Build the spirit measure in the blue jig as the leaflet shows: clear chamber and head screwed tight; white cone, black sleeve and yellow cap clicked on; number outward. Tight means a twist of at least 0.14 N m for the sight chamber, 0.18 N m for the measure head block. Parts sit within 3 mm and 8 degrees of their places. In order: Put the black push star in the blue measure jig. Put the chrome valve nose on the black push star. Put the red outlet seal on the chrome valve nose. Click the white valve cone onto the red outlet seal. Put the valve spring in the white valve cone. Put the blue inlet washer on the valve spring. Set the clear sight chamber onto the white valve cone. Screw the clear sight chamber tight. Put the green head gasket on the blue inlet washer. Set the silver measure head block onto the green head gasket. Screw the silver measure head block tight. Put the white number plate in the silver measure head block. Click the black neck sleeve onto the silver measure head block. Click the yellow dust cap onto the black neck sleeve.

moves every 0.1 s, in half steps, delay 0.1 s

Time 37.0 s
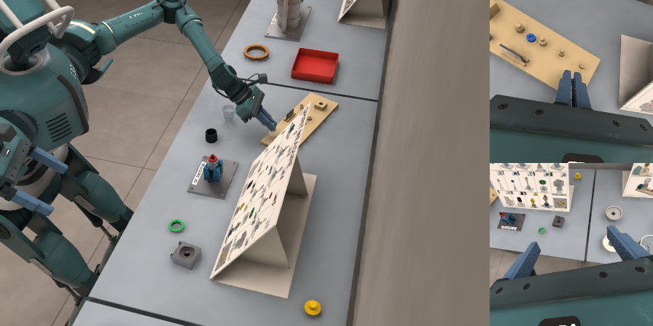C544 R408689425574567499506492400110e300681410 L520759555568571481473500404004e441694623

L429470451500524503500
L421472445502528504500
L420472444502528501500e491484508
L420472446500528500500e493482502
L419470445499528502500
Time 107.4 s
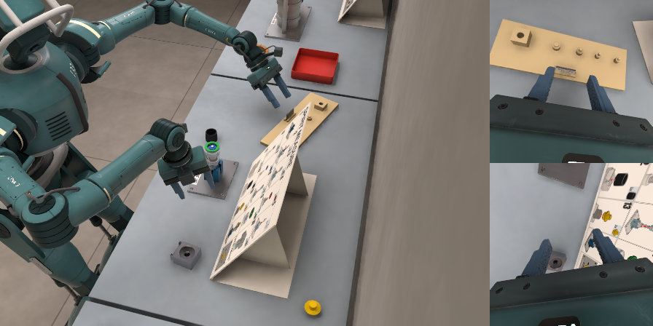C544 R469743467519597512590478536068e407692405 L529755581556573461442500418054e431702634

R484562417479426512500e481518481
R485560419481430513500
R486554425483434513500
R490542443489450512500
R494526464494468508500
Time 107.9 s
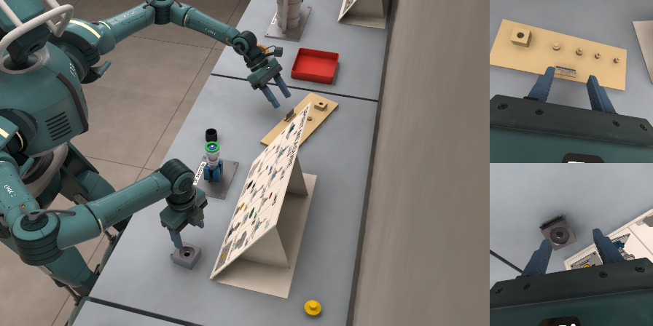C544 R465759446503600502551497586068e403697400 L529755581556573461442500418054e431702634

R497512483498484503500
hold
hold
hold
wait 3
R500498503
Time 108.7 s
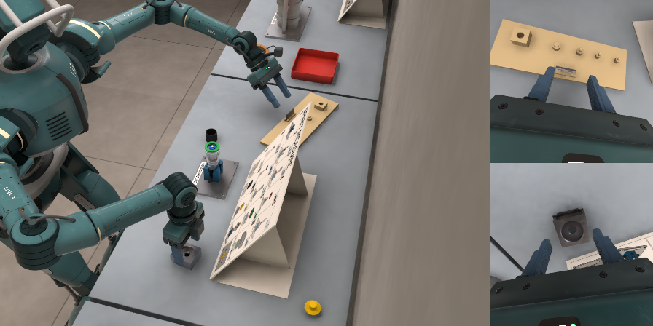C544 R465761443500600500542500591068e403698400 L529755581556573461442500418054e431702634

hold
R500500500
hold
R500502500
R499506502
R499512502
R498520503499498502500
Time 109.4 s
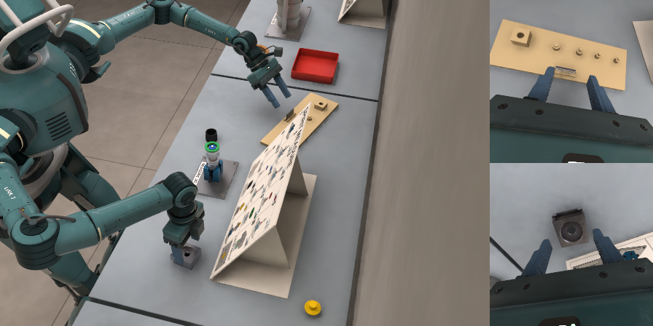C544 R465762443500600500542500591068e403699400 L529755581556573461442500418054e431702634

R498526503
R498528503
R498524503
R499516502
R500510500
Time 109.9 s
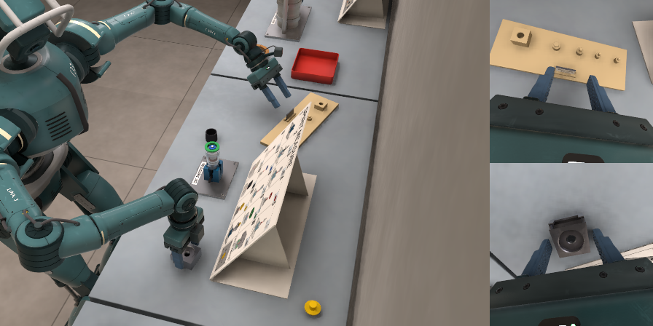C544 R464768444500600500541500591068e404701401 L529755581556573461442500418054e431702634

hold
hold
R500500500500500500480
hold
hold
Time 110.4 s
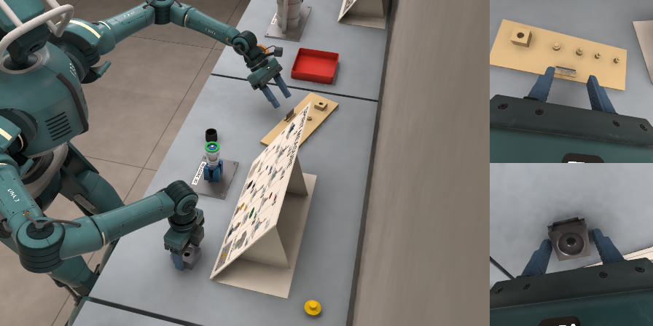C544 R464769444500600500541500591065e404702401 L529755581556573461442500418054e431702634

hold
hold
hold
R500500500500500500494
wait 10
R498500499
hold
hold
hold
R502490501
R501476506
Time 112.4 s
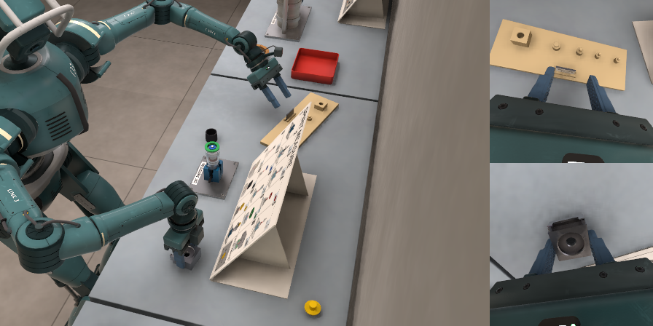C544 R464769444500600500541500591052e404701401 L529755581556573461442500418054e431702634

R506456522500496500500
R510442540500492500500
R516432556500488500500
R520428571500486500500e539460541
R522428578500486500500
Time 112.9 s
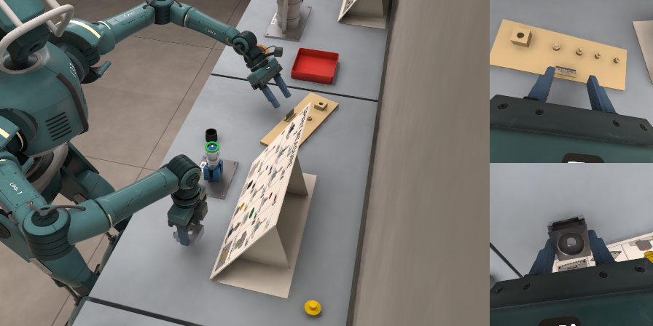C544 R467753456500600500533500594052e410694407 L529755581556573461442500418054e431702634

R522428578500486500500
R520428577501486498500
R519430579501486498500
R521442583500484500500
R524458589500484500500
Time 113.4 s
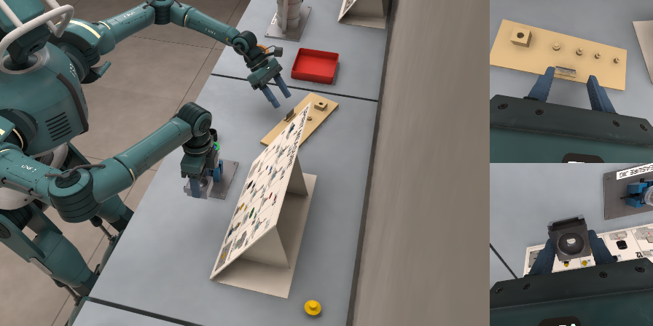C544 R473734477500600500520500598052e421685423 L529755581556573461442500418054e431702634

R526476596500482500500
R527492599500482500500
R527500602501482498500
R527502599501482498500
R522506585501484498500
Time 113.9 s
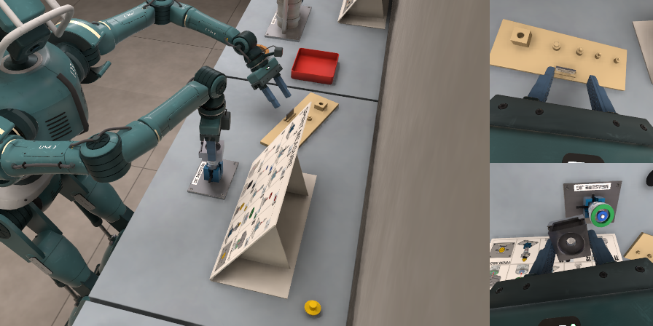C544 R479731502500600500504500600052e429684444 L529755581556573461442500418054e431702634

R518512567501486498500
R512514538
R505512516500498500500
R502508504
hold
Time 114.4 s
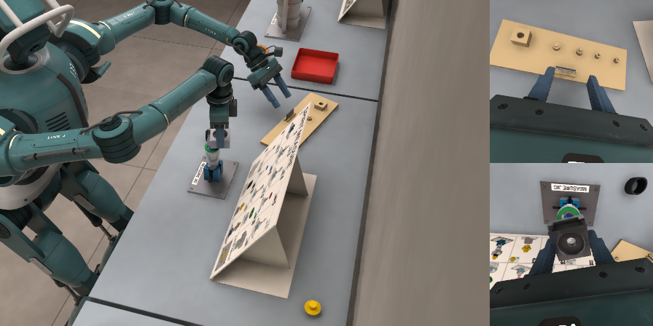C544 R483734514500600500496500600052e431686460 L529755581556573461442500418054e431702634

hold
hold
R493498500
R486500499
R478502499500498500500
R474504498
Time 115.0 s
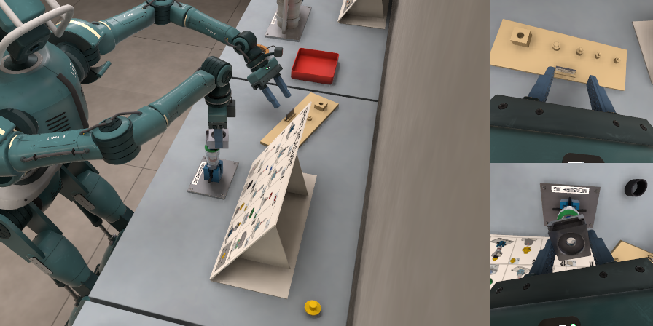C544 R480734514500600500496500600052e431686457 L529755581556573461442500418054e431702634

R480510500
R487516501
R494520501
R498518499
R500512500
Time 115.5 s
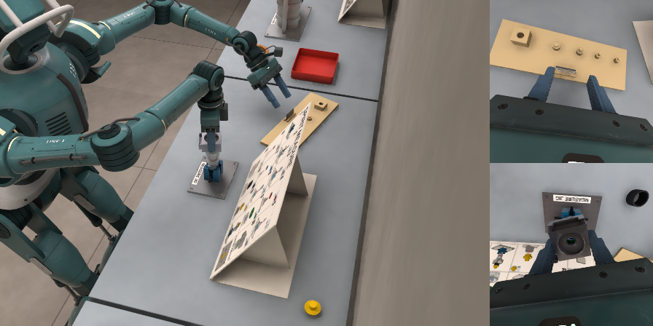C544 R477738514500600500495500600052e431688455 L529755581556573461442500418054e431702634

R500508500
hold
hold
R500502500500544500500
R500502500500586500500e499488502
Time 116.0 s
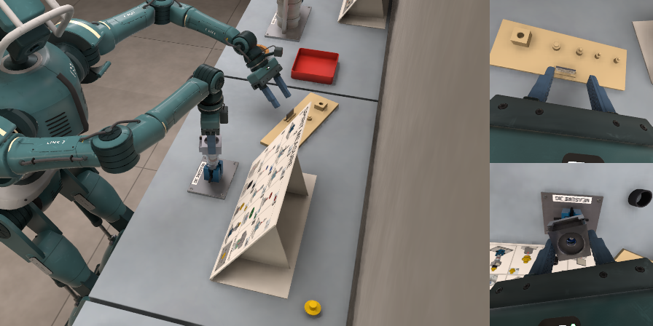C544 R477740514500600500495500600052e431689454 L529755581556573461442500418054e431702634

R499502502500602500500
R499502502500602500500
R499502502502602501500
R500502500502604501500
R499502502502604501500
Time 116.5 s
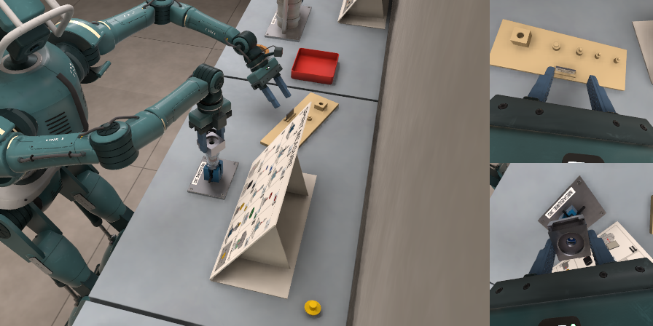C544 R477740514500600499576500566052e431686455 L529755581556573461442500418054e431702633

R499502502502602501500
R500500503502602501500
R500500503502604501500
R500500503500604500500
R499500502500602500500e496484502
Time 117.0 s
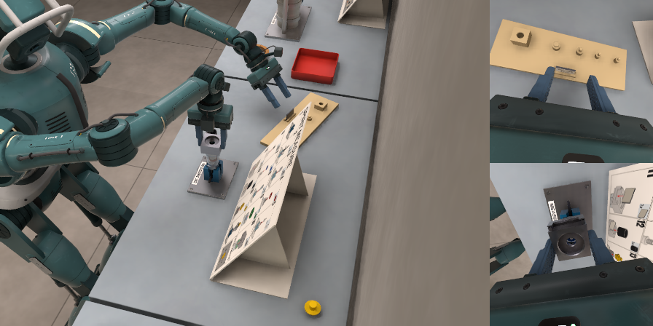C544 R476740514500600500596500474052e431684455 L529755581556573461442500418054e431702634

R500500500502602501500
R502500501502604501500
R502500501502604501500
R500500503500604500500
R499500502501602498500
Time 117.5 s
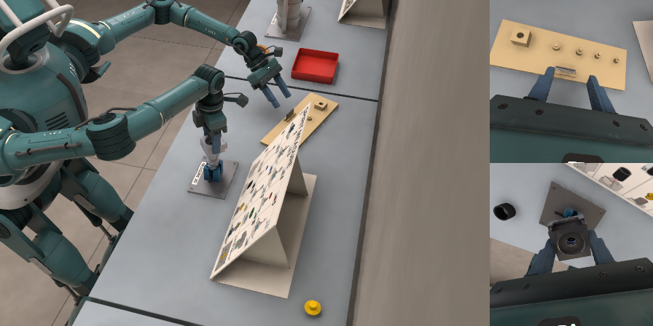C544 R476740514499600500523500403052e430680456 L529755581556573461442500418054e431702634

R500500500501602498500
R502500501502604501500
R502500501502604501500e494480508
R502500501500602500500
R502500501500602500500
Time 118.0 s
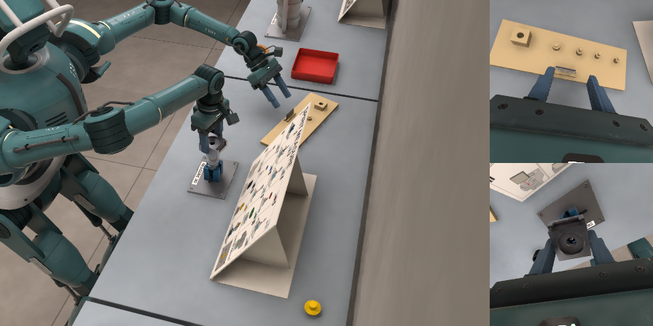C544 R476740514500600500440500420052e429677457 L529755581556573461442500418054e431702634

R500498500500604500500
R500498500501604498500
R500498500501602498500
R502498501500596500538
R502498501502560501500
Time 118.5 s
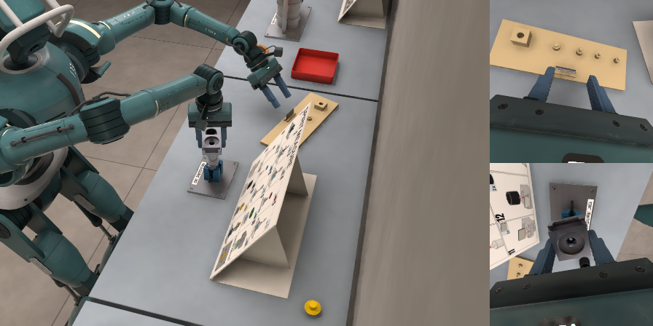C544 R476740514500600500401500514052e427672460 L529755581556573461442500418054e431702634

R500500500500520500500
hold
R500500500500500500500
R500500500
R500500500500492500500
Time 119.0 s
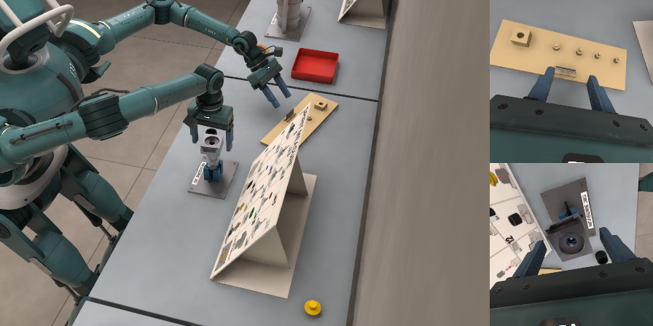C544 R477740514500600500405500532090e427671460 L529755581556573461442500418054e431702634

R500500500500456500500
R500500500500418500500
R498502499500400500500
R500502500500396500500
R500500500498396499500
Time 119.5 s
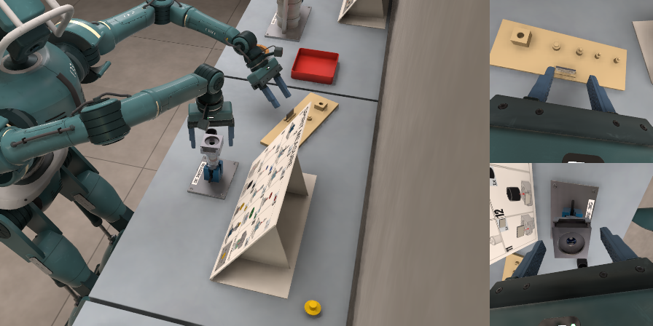C544 R476740514500600500404500471090e428675458 L529755581556573461442500418054e431702634

R500500500500398497500
R500500500501396498500
R500500500500396500500
R501500498500398500500
R500500500500398500500
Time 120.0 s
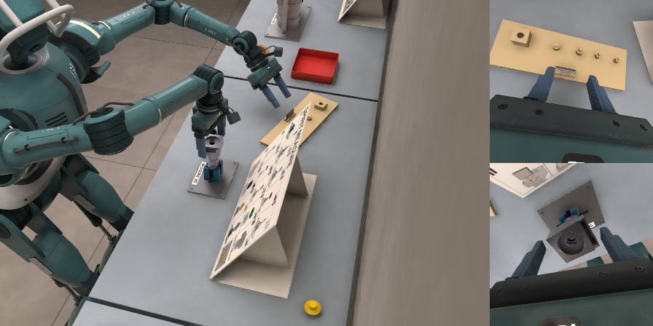C544 R476740514500600500462500407090e429678456 L529755581556573461442500418054e431702634

R500500500498396499500
R500500500498396499500
R500502500500396500500
R500502500500396500500
R500500500501396498500
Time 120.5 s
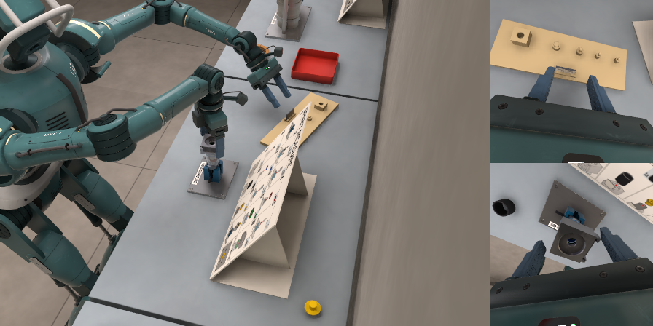C544 R477740514500600500556500417090e430682456 L529755581556573461442500418054e431702634

R500500500501404498500
R500500500500440500500
hold
hold
R500500500500500500460
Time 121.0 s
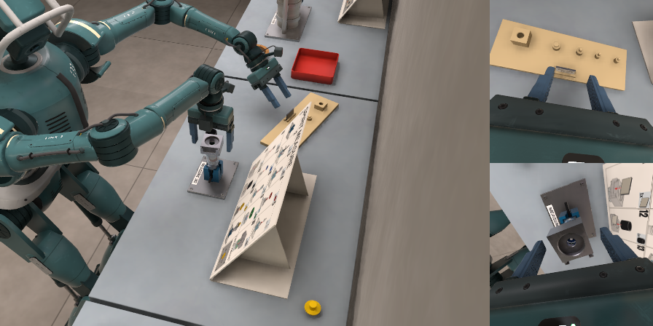C544 R477740514500600500595500469090e431684455 L529755581556573461442500418054e431702634

R500500500500500500460
R500500500500500500463
hold
hold
hold
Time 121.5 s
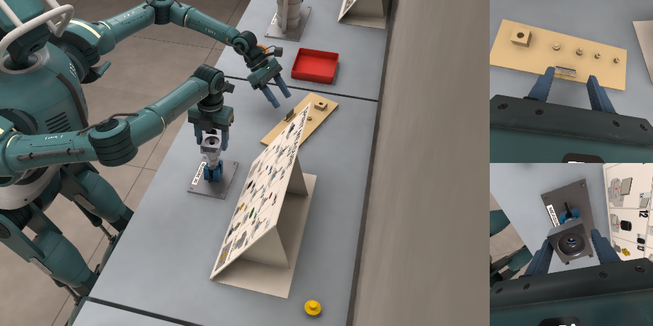C544 R477740514500600500595500469055e431684455 L529755581556573461442500418054e431702634

hold
hold
R500500500500508500500
R500500500500544500494e497488500
R500500500500582500500
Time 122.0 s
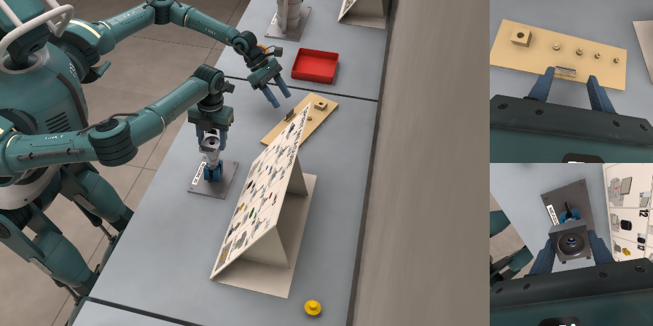C544 R477740514500600500593500462052e430683455 L529755581556573461442500418054e431702634

R500500500500600500500
R500500500500604500500
R500500500502604501500
R500500500502604501500
R499500502502604501500
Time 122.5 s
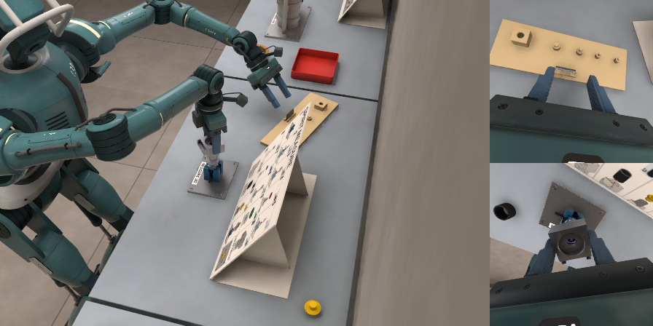C544 R477740514500600500533500406052e430681455 L529755581556573461442500418054e431702633

R499500502499602502500
R499500502500602503500
R500500500502604501500e494480505
R500500500500604500500
R499500502500604500500
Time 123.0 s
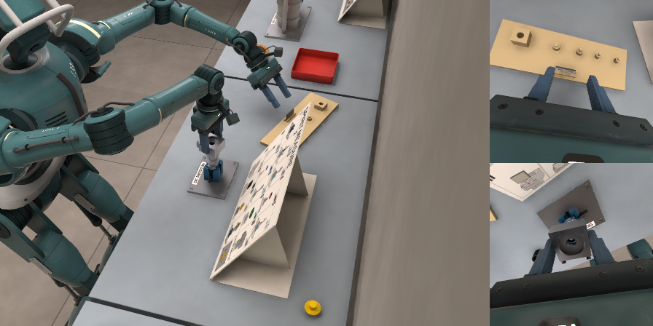C544 R477740514500600500440500420052e429677457 L529755581556573461442500418054e431702633

R500500500500604500500
R500500500502604501500
R502500501502604501500
R500500503500596500500
R499500502500560500500
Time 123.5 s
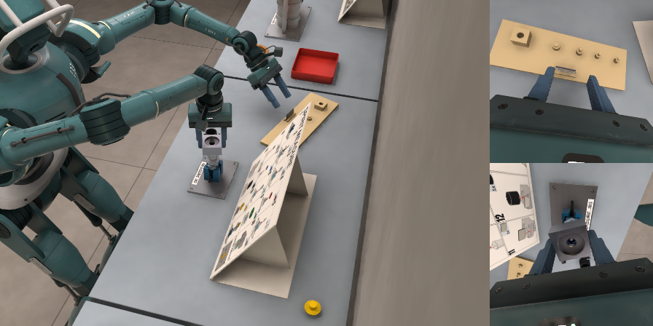C544 R477740514500600500401500514052e427672460 L529755581556573461442500418054e431702633

R500500500
hold
hold
R500500500500500500538
hold
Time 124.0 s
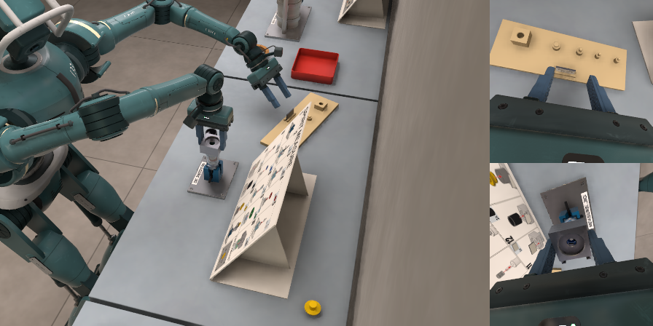C544 R477740514500600500405500531052e427671460 L529755581556573461442500418054e431702634

hold
hold
hold
hold
hold
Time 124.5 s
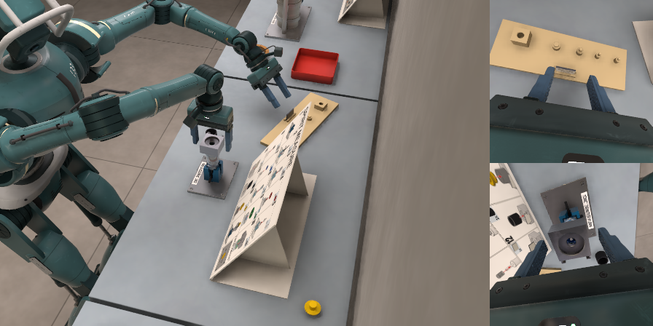C544 R477740514500600500405500531089e427671460 L529755581556573461442500418054e431702634

hold
R500500500500478500500
R500500500500436500500
R500500500500406500500
R500500500500398500500
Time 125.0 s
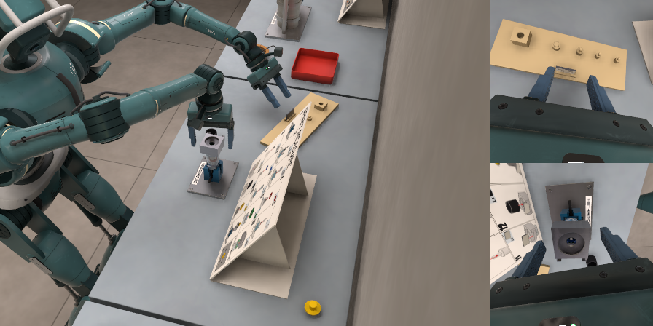C544 R476740514500600500400500500090e427672459 L529755581556573461442500418054e431702634

R500500500500396500500
R500500500498396499500
R500500500500396497500
R498500499500396500500
R500500500500398500500
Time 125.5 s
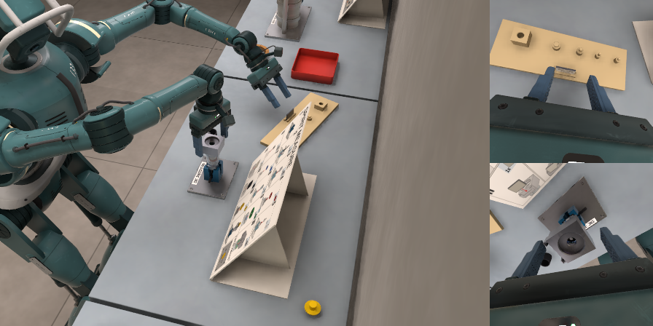C544 R476740514500600500445500417090e429677457 L529755581556573461442500418054e431702634

R502500501500398500500
R500502500500396500500
R500500500501396498500
R500500500501396498500
R500500500498396499500
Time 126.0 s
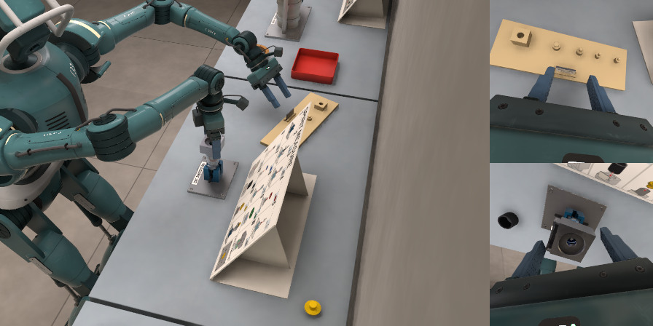C544 R477740514500600501547501412090e430682455 L529755581556573461442500418054e431702634

R500500500498398499500
R500502500500398500500
R500500500500420500500
R500500500500460500500
hold
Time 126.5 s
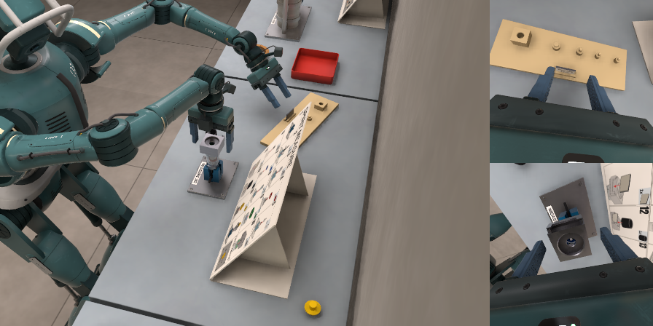C544 R477740514500600500595500467090e431684455 L529755581556573461442500418054e431702634

hold
R500500500500502500460
R500500500500502500460
R500500500500500500462
hold
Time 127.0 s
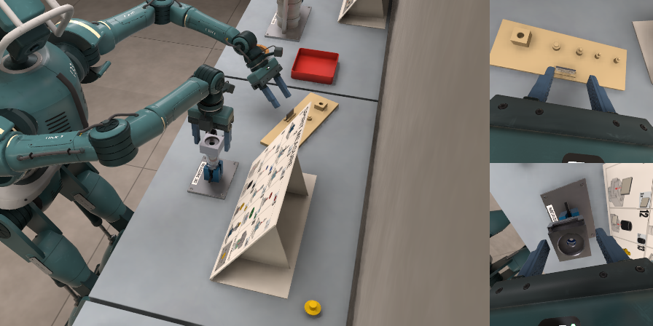C544 R477740514500600500595500469068e431684455 L529755581556573461442500418054e431702634

hold
hold
hold
hold
R500500500500524500494
R500500500500566500500e498486503
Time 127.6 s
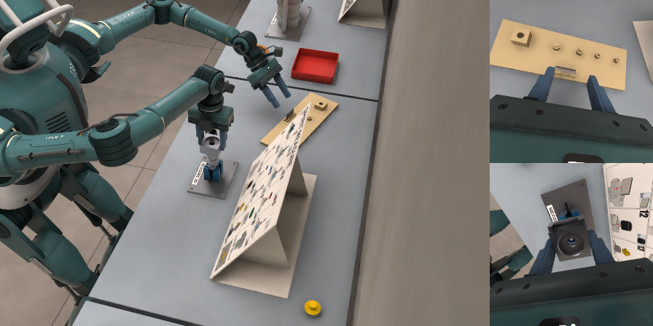C544 R477740514500600500595500469052e431684455 L529755581556573461442500418054e431702634

R500500500500594500500
R500500500500602500500
R500500500500604500500
R500500500500604500500
R500500500502604501500
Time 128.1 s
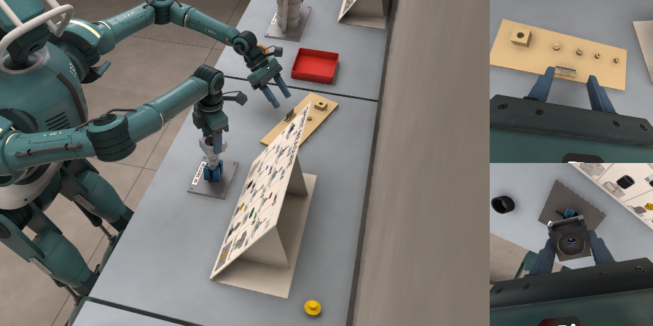C544 R477740514500600500542500409052e430681456 L529755581556573461442500418054e431702634

R500500500502602501500
R499500502502602501500
R499500502502604501500
R499500502502604501500
R499500502502604501500e494480508
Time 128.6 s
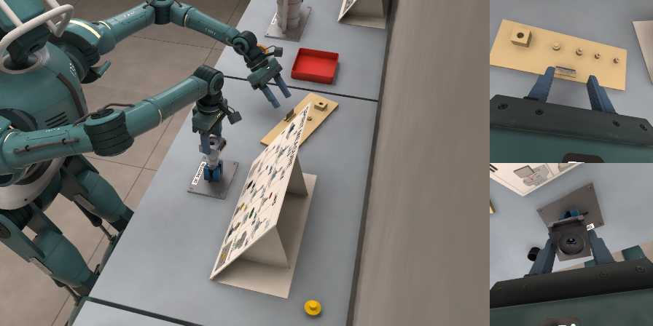C544 R477740514500600500448500414052e429678456 L529755581556573461442500418054e431702633

R500500503502604501500
R502500501500604500500
R500500500500604500500
R500500500502602501500
R500500500502580501538
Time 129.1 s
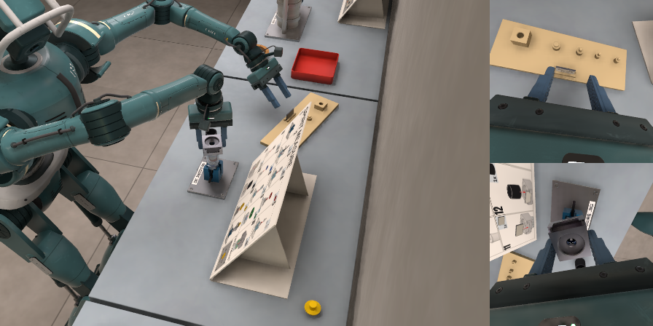C544 R476741514500600500400500496052e427673459 L529755581556573461442500418054e431702634

R499500502500538500500
R500500500500510500500
hold
hold
hold
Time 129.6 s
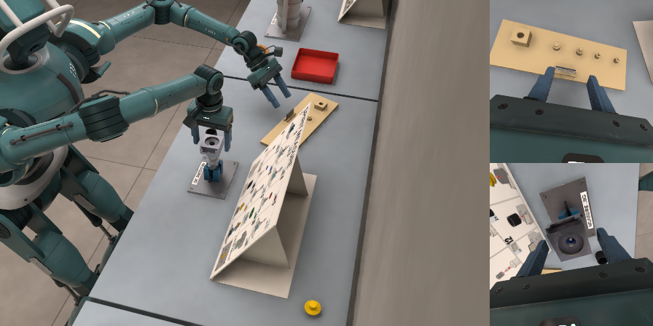C544 R476741514500600500405500532089e427672459 L529755581556573461442500418054e431702634

hold
hold
R500500500500476500500
R500500500500434500500
R501500498498406499500
R500500500498398499500
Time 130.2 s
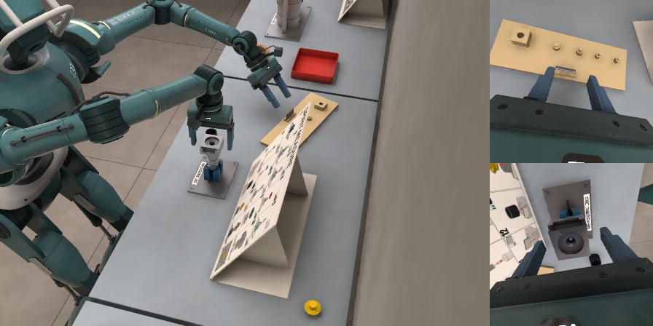C544 R476740514500600500400500509090e427673459 L529755581556573461442500418054e431702634

R500500500500396500500
R500500500500396500500
R500500500501396498500
R500500500500398500500
R500500500498398499500
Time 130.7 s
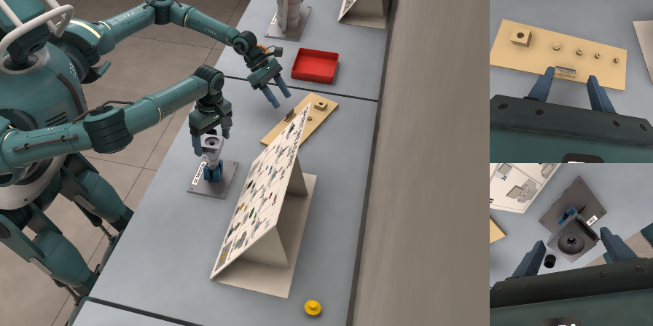C544 R476740514500600501445500417090e429678456 L529755581556573461442500418054e431702634

R500502500500396497500
R500500500501396498500
R500500500500396500500
R500500500498396499500
R500500500498396499500
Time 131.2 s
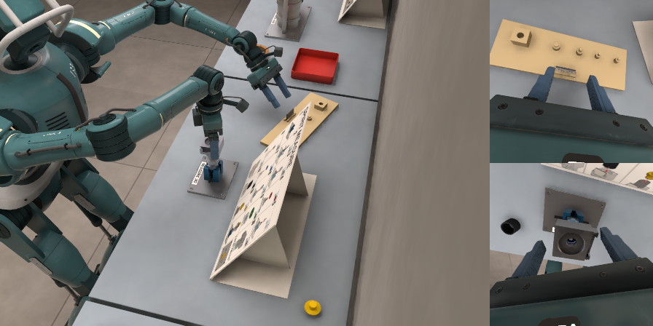C544 R477740514500600500529500404090e430682455 L529755581556573461442500418054e431702634

R500500500500398500500
R500502500500398500500
R500500500500420500500
R500500500500460500500
R500500500
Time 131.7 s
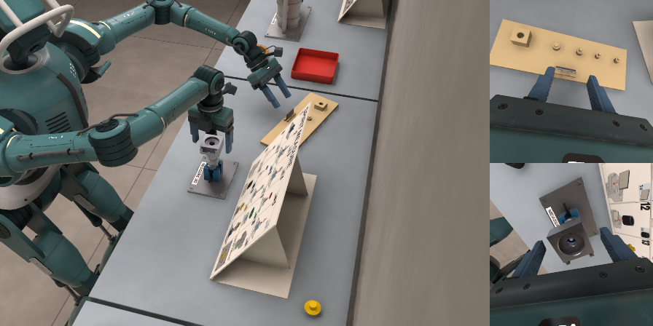C544 R477740514500600500595500467090e431685455 L529755581556573461442500418054e431702634

hold
R500500500500502500460
R500500500500502500460
R500500500500500500464
hold
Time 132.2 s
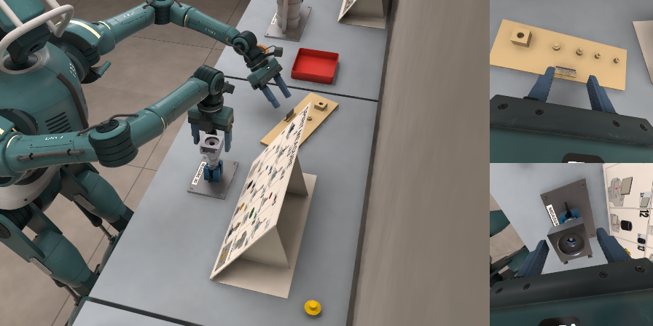C544 R477740514500600500595500468075e431685455 L529755581556573461442500418054e431702634

hold
hold
hold
hold
R500500500500524500494
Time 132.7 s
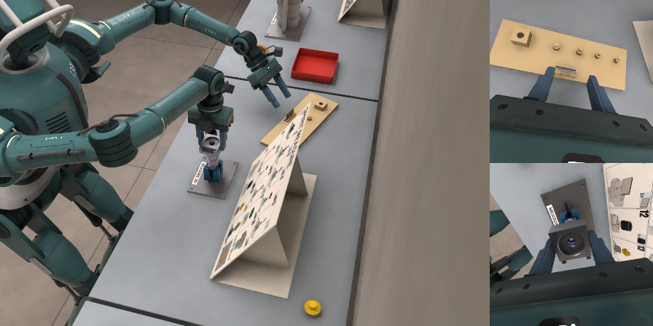C544 R477740514500600500595500469052e431685455 L529755581556573461442500418054e431702634

R500500500500566500500e498486503
R500500500500594500500
R500500500500602500500
R500500500502602501500
R500500500502604501500
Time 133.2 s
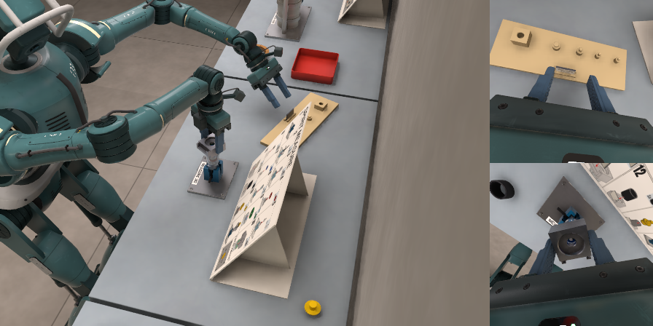C544 R477741514500600500551500414052e430682455 L529755581556573461442500418054e431702634

R499500502500604500500
R499500502499604502500
R499500502502604501500
R500500500502604501500
R500500500502602501500
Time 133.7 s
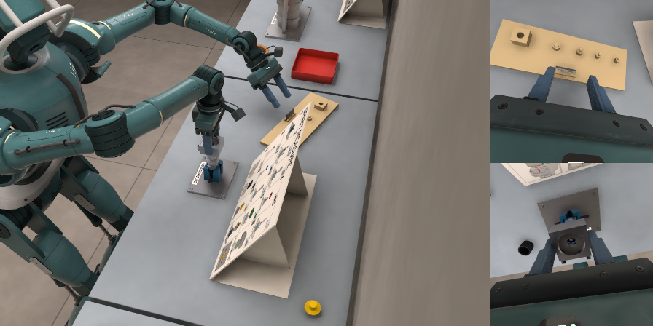C544 R476741514500600500466500406052e429679456 L529755581556573461442500418054e431702634

R502500501502604501500e494480508
R500500503500604500500
R499500502500604500500
R500500500500602500500
R500500500502602501500
